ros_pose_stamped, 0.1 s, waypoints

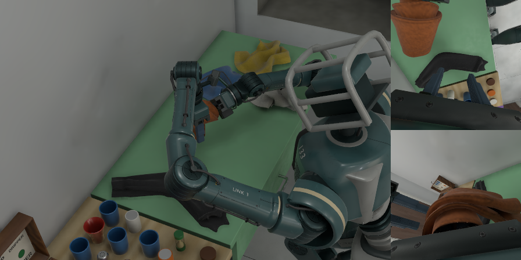R 486 -21 961, 54 82 -18, 53 -50 -69, 4. L 431 69 1009, -1 0 -100, -85 53 1, 50. Base. Camera -221 1115 2174, 38 -62 -68, -89 -46 -8
right_pose: {position: {x: 0.4862, y: -0.0210, z: 0.9611}, orientation: {x: -0.763, y: -0.082, z: -0.409, w: 0.493}}
right_gripper: {position: 0.0042}
left_pose: {position: {x: 0.4313, y: 0.0686, z: 1.0086}, orientation: {x: 0.485, y: -0.874, z: -0.002, w: 0.003}}
left_gripper: {position: 0.0498}
base: {forward: 0.0000, left: 0.0000, turn_left: 0.000}

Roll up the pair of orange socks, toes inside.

right_pose: {position: {x: 0.4876, y: -0.0182, z: 0.9602}, orientation: {x: -0.763, y: -0.082, z: -0.409, w: 0.493}}
right_gripper: {position: 0.0002}
left_pose: {position: {x: 0.4309, y: 0.0681, z: 1.0087}, orientation: {x: 0.485, y: -0.874, z: 0.000, w: -0.004}}
base: {forward: 0.0005, left: 0.0000, turn_left: 0.000}
